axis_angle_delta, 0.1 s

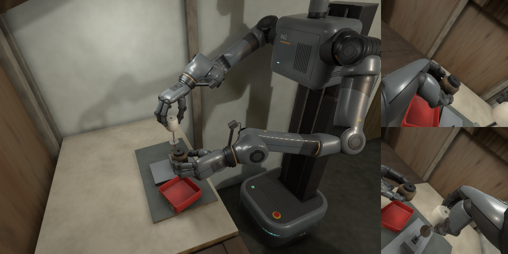R 697 57 242, 28 8 -96, 93 23 30, 40, tips 17 11 124, 25 68 125, 6 67 124, -14 43 56. L 711 198 180, 55 -78 -29, -82 -57 0, 40, tips 17 -18 123, 26 -74 124, 6 -74 124, -14 -43 56. Base. Camera 855 707 653, -28 -78 -55, -92 38 -6

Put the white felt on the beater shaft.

right position: 0.0 0.0 0.1; gripper: 2.5; thumb: 0.1 1.3 -0.1; index: -0.1 -0.6 -0.1; middle: 0.0 -0.6 -0.2; ring: 0.0 0.0 0.0
left position: 0.0 0.0 0.0; gripper: 2.5; thumb: 0.2 -1.5 -0.3; index: 0.1 0.6 -0.1; middle: -0.1 0.8 -0.2; ring: 0.0 0.0 0.0
base: 0.0 0.0 0.0
